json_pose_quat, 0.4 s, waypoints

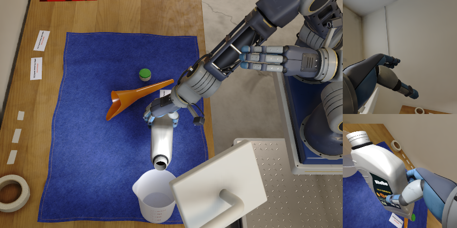R 690 122 216, -6 0 -100, 100 -1 -6, 53, tips 14 9 105, 18 76 107, 4 75 105, -10 75 102. L 525 217 631, 83 -40 -39, -56 -53 -64, 81, tips 13 11 103, 18 -88 105, 4 -90 105, -11 -90 102. Camera 732 769 1250, -5 -55 -83, -100 2 5
{"right": {"position": [0.690, 0.122, 0.216], "rotation": [0.020, -0.709, -0.704, 0.023], "gripper": 0.053, "thumb": [0.014, 0.009, 0.105], "index": [0.018, 0.076, 0.107], "middle": [0.004, 0.075, 0.105], "ring": [-0.010, 0.075, 0.102]}, "left": {"position": [0.525, 0.217, 0.631], "rotation": [0.085, -0.684, 0.477, -0.545], "gripper": 0.081, "thumb": [0.013, 0.011, 0.103], "index": [0.018, -0.088, 0.105], "middle": [0.004, -0.090, 0.105], "ring": [-0.011, -0.090, 0.102]}}

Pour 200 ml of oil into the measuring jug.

{"right": {"position": [0.690, 0.122, 0.222], "rotation": [0.008, -0.709, -0.704, 0.039], "gripper": 0.039, "thumb": [0.018, 0.059, 0.082], "index": [0.017, 0.048, 0.104], "middle": [0.004, 0.055, 0.101], "ring": [-0.010, 0.067, 0.101]}, "left": {"position": [0.525, 0.216, 0.631], "index": [0.018, -0.089, 0.105], "middle": [0.004, -0.091, 0.105], "ring": [-0.011, -0.089, 0.102]}}
